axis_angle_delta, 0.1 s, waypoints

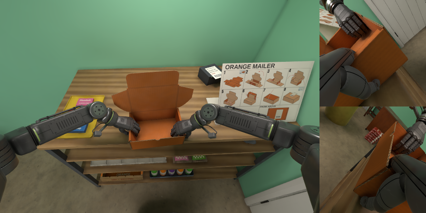R 454 -116 18, 0 7 -100, -4 100 7, 26, tips 12 20 104, 18 59 106, 4 59 105, -11 59 102, -23 60 92. L 483 117 24, 0 -7 -100, 1 100 -7, 14, tips 14 -39 101, 17 -66 105, 4 -65 104, -10 -65 102, -23 -71 92. Base. Head -3 49. Camera 132 -4 630, 65 -3 -76, -5 -100 0

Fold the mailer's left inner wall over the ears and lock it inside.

right position: 0.0 0.0 -0.1; gripper: 2.6; thumb: 0.0 0.0 0.0; index: -0.1 0.1 -0.1; middle: 0.0 0.0 0.0; ring: 0.0 -0.1 0.0; little: 0.0 0.0 0.0
left position: 0.0 0.0 0.0; rotation: 0.38 -0.81 -0.44 0.3; gripper: 0.0; thumb: 0.2 -2.1 -1.2; index: 0.0 1.4 -0.2; middle: 0.0 0.9 -0.2; ring: 0.0 0.4 -0.1; little: 0.0 0.0 0.0
base: 0.0 0.0 0.0
head: 0.4 0.0
